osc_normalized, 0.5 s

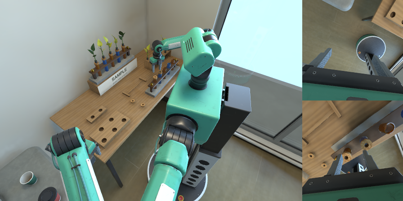R 388 -453 1052, 1 0 -100, -62 -78 -1, 54. L 364 432 1222, 0 0 -100, 0 -100 0, 110. Base. Camera 67 548 1852, 23 -62 -75, -94 -35 0

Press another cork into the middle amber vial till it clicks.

[0.325, 0.641, -0.137, 0.000, 0.002, 0.242, 0.01, 0.003, 0.001, -0.002, 0.000, 0.000, 0.000, -1.00, 0.000, 0.000, 0.000]
